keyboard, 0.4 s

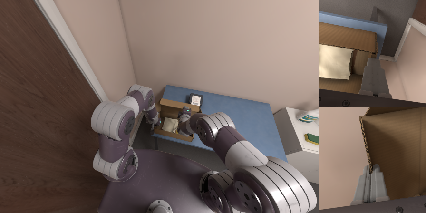R 178 684 455, 22 44 87, -11 90 -43, 4. L -37 853 417, 4 98 18, -97 0 25, 0. Base. Camera 1768, 0 82 57, 100 0 0

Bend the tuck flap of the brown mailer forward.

R> d4 w18 x1 L> z2
